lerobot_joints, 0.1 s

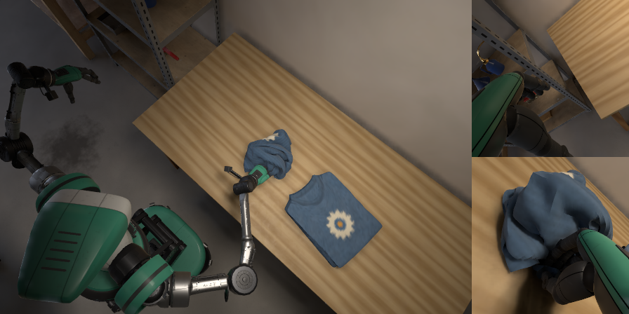R joints 85 48 -85 94 -134 57 -122, 636 -189 815, 6 1 -100, 100 0 6, 6, tips 16 43 120, 21 61 123, 4 66 123, -13 65 122, -27 67 109. L joints -47 81 107 109 95 -100 11, 369 468 1148, 0 0 -100, -100 0 0, 96, tips 15 12 123, 21 -106 124, 4 -106 125, -13 -107 122, -28 -104 102. Torso joints 190. Base. Camera 335 -334 2077, 23 21 -95, 67 -74 0
{"right_j1.pos": 84.9, "right_j2.pos": 48.3, "right_j3.pos": -85.1, "right_j4.pos": 94.1, "right_j5.pos": -134.3, "right_j6.pos": 57.4, "right_j7.pos": -122.3, "right_grip.pos": 6, "right_thumb_x.pos": 16.2, "right_thumb_y.pos": 42.6, "right_thumb_z.pos": 119.7, "right_index_x.pos": 20.7, "right_index_y.pos": 61.3, "right_index_z.pos": 123.5, "right_middle_x.pos": 3.9, "right_middle_y.pos": 66.3, "right_middle_z.pos": 123.4, "right_ring_x.pos": -12.5, "right_ring_y.pos": 65.2, "right_ring_z.pos": 121.8, "right_little_x.pos": -27.5, "right_little_y.pos": 67.4, "right_little_z.pos": 109.4, "left_j1.pos": -47.3, "left_j2.pos": 80.8, "left_j3.pos": 106.7, "left_j4.pos": 109.3, "left_j5.pos": 94.7, "left_j6.pos": -100.4, "left_j7.pos": 10.7, "left_grip.pos": 100, "left_thumb_x.pos": 15.0, "left_thumb_y.pos": 12.0, "left_thumb_z.pos": 123.1, "left_index_x.pos": 21.1, "left_index_y.pos": -105.7, "left_index_z.pos": 124.2, "left_middle_x.pos": 4.0, "left_middle_y.pos": -106.2, "left_middle_z.pos": 125.3, "left_ring_x.pos": -12.6, "left_ring_y.pos": -106.9, "left_ring_z.pos": 121.5, "left_little_x.pos": -28.2, "left_little_y.pos": -104.4, "left_little_z.pos": 102.2, "t1.pos": 190.1, "forward.pos": 0.0, "left.pos": 0.0, "turn_left.pos": 0.0}

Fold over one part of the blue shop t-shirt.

{"right_j1.pos": 84.7, "right_j2.pos": 48.2, "right_j3.pos": -85.3, "right_j4.pos": 93.7, "right_j5.pos": -134.2, "right_j6.pos": 57.2, "right_j7.pos": -122.4, "right_grip.pos": 13, "right_thumb_x.pos": 15.7, "right_thumb_y.pos": 35.0, "right_thumb_z.pos": 122.2, "right_index_x.pos": 20.7, "right_index_y.pos": 62.5, "right_index_z.pos": 124.2, "right_middle_x.pos": 3.9, "right_middle_y.pos": 65.0, "right_middle_z.pos": 124.4, "right_ring_x.pos": -12.5, "right_ring_y.pos": 61.2, "right_ring_z.pos": 121.8, "right_little_x.pos": -27.5, "right_little_y.pos": 63.4, "right_little_z.pos": 109.4, "left_j1.pos": -47.4, "left_j2.pos": 80.9, "left_j3.pos": 106.7, "left_j4.pos": 109.3, "left_j5.pos": 94.7, "left_j6.pos": -100.4, "left_j7.pos": 10.8, "left_grip.pos": 100, "left_thumb_x.pos": 15.0, "left_thumb_y.pos": 12.0, "left_thumb_z.pos": 123.1, "left_index_x.pos": 21.1, "left_index_y.pos": -105.7, "left_index_z.pos": 124.2, "left_middle_x.pos": 4.0, "left_middle_y.pos": -106.2, "left_middle_z.pos": 125.3, "left_ring_x.pos": -12.6, "left_ring_y.pos": -106.9, "left_ring_z.pos": 121.5, "left_little_x.pos": -28.2, "left_little_y.pos": -104.4, "left_little_z.pos": 102.2, "t1.pos": 189.9, "forward.pos": -0.1, "left.pos": 0.0, "turn_left.pos": 0.0}
